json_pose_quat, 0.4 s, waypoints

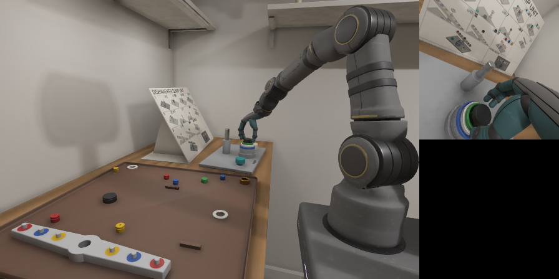R 349 -365 87, 0 0 -100, 78 -63 0, 44, tips 13 11 104, 20 67 105, 5 68 105. Base. Camera 260 514 283, 26 -94 -23, -96 -27 3
{"arm": {"position": [0.349, -0.365, 0.087], "rotation": [0.000, 0.903, 0.429, -0.002], "gripper": 0.044, "thumb": [0.013, 0.011, 0.104], "index": [0.020, 0.067, 0.105], "middle": [0.005, 0.068, 0.105]}, "base": [0.000, 0.000, 0.000]}

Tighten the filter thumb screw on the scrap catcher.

{"arm": {"position": [0.350, -0.365, 0.086], "rotation": [0.000, 0.896, 0.445, 0.001], "index": [0.020, 0.068, 0.105]}}
